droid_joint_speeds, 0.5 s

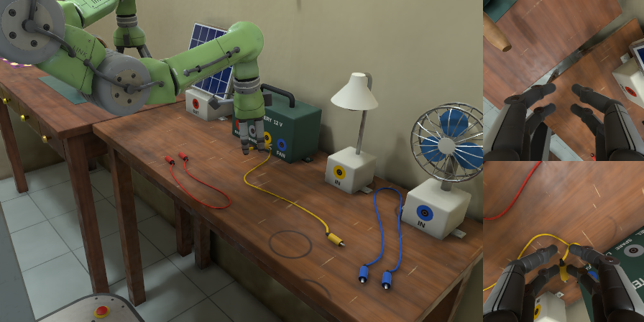R joints -5 -29 67 62 144 110 97, 478 -166 78, 16 1 -99, 61 79 11, 16, tips 18 -16 146, 18 16 147, -18 11 146, -18 -14 147. L joints 23 -28 83 50 136 125 -106, 447 355 135, 6 2 -100, 78 -63 3, 24, tips 18 20 147, 18 -20 147, -18 -20 147, -18 20 146. Torso joints 741. Base. Camera -147 -829 522, 59 66 -47, 76 -66 2

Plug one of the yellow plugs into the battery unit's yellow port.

[-0.24, 0.73, -0.25, -0.72, -0.05, 0.09, -0.71, 0.87, 0.000, 0.000, 0.000, 0.000, 0.000, 0.000, 0.000, 0.000, 0.000, 0.000, 0.000, 0.000, 0.00, -0.01, 0.01, 0.01, 0.00, 0.00, 0.00, 0.81, 0.000, 0.000, 0.000, 0.000, 0.000, 0.000, 0.000, 0.000, 0.000, 0.000, 0.000, 0.000, 0.000, 0.000, 0.000, 0.000]
